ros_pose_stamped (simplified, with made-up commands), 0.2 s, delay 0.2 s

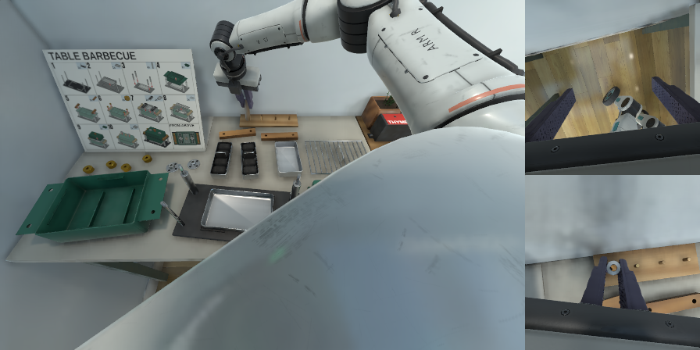R 655 -355 880, 27 -33 -91, -78 -63 0, 19. L 300 470 1014, 0 0 -100, 77 -64 0, 128. Base. Head -36 55. Camera 128 -42 1293, 46 -34 -82, -59 -81 0
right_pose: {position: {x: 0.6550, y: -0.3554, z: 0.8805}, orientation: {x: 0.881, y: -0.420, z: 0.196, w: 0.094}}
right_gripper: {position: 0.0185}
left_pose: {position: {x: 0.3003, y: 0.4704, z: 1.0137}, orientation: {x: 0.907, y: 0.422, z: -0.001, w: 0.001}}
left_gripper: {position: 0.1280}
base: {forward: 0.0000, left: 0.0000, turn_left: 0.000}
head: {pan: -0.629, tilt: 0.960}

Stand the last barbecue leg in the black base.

right_pose: {position: {x: 0.6536, y: -0.3521, z: 0.9015}, orientation: {x: 0.886, y: -0.411, z: 0.196, w: 0.092}}
right_gripper: {position: 0.0000}
left_pose: {position: {x: 0.3002, y: 0.4704, z: 1.0136}, orientation: {x: 0.907, y: 0.422, z: -0.001, w: 0.001}}
head: {pan: -0.627, tilt: 0.959}
